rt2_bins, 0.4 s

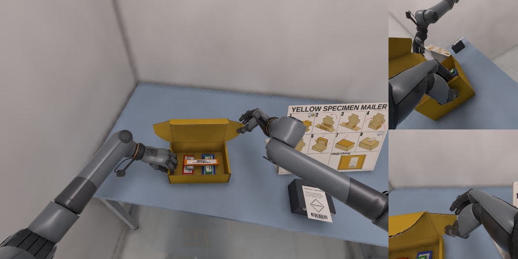R 602 -184 979, 25 56 -79, 91 -42 -1, 39, tips 17 19 124, 26 74 124, 6 75 125, -15 75 121. L 483 100 840, 0 -34 -94, 0 94 -34, 4, tips 17 -36 123, 24 -56 125, 6 -56 125, -14 -58 120. Base. Head 0 50. Camera 127 0 1518, 64 0 -77, 0 -100 0

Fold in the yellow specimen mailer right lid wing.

0 131 134 121 128 128 128 152 128 128 128 128 128 128 128 128 128 128 128 128 128 128 128 128 128 128 255 128 128 128 128 128 128 128 128 128 128 128 128 128 128 128 128 128
